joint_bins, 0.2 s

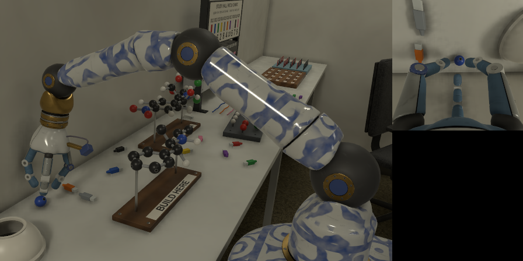R joints 6 55 11 59 1 60 -69, 691 34 832, 10 17 -98, 36 91 20, 35, tips 0 -26 147, 22 13 146, -22 13 146. Torso joints 453. Base. Camera 84 649 1306, 34 -87 -36, -92 -39 7

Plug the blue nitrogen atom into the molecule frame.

129 129 129 128 128 125 126 63 128 128 128 128 128 128 128 128 128 128 128 128 128
